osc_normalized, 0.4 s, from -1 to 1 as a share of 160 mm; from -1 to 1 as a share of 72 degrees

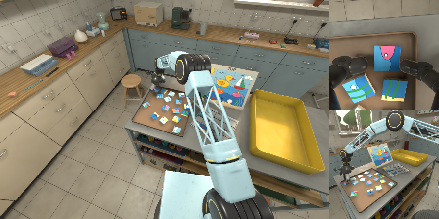R 887 416 36, 11 22 -97, 95 -33 3, 49, tips 0 -38 159, 30 123 158, 0 35 162, -30 124 158. Base. Camera 16 214 845, 62 8 -78, 14 -99 0

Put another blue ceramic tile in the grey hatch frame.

[0.042, -0.002, -0.052, -0.010, -0.029, -0.007, 0.35, 0.000, 0.000, 0.000, 0.000, 0.000, 0.000, 0.000, 0.000, 0.000, 0.000, 0.000, 0.000, 0.000, 0.000, 0.000]
